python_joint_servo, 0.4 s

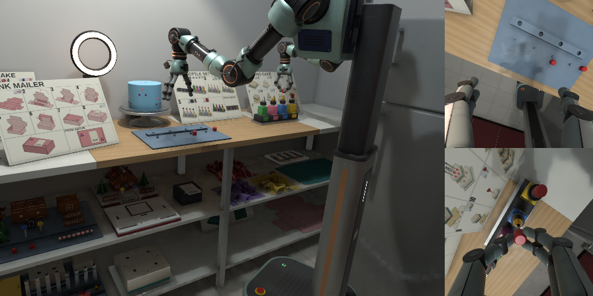R joints 23 46 73 41 -104 153, 477 -563 190, -6 -2 -100, -97 -25 6, 10, tips 0 -15 145, 12 14 146, -12 11 147. L joints 38 -6 78 -5 -115 91, 589 196 220, 0 0 -100, 0 -100 0, 126, tips 0 75 145, 12 -74 147, -12 -74 147. Torso joints 891. Base. Camera -379 1213 466, 55 -77 -32, -80 -60 6
right.servo_j([0.403, 0.809, 1.271, 0.715, -1.808, 2.665])
right.gripper.move(0.010)
right.move_thumb(0.000, -0.015, 0.145)
right.move_index(0.012, 0.014, 0.146)
right.move_middle(-0.012, 0.011, 0.147)
left.servo_j([0.658, -0.097, 1.358, -0.085, -2.016, 1.594])
left.gripper.move(0.126)
left.move_thumb(0.000, 0.075, 0.145)
left.move_index(0.012, -0.074, 0.147)
left.move_middle(-0.012, -0.074, 0.147)
torso.move(0.891)
base.move(0.000, 0.000, 0.000)

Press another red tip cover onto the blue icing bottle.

right.servo_j([0.406, 0.808, 1.261, 0.712, -1.803, 2.659])
right.gripper.move(0.000)
right.move_thumb(0.000, -0.003, 0.140)
right.move_index(0.012, 0.005, 0.142)
right.move_middle(-0.012, 0.002, 0.143)
base.move(0.000, 0.000, -0.001)
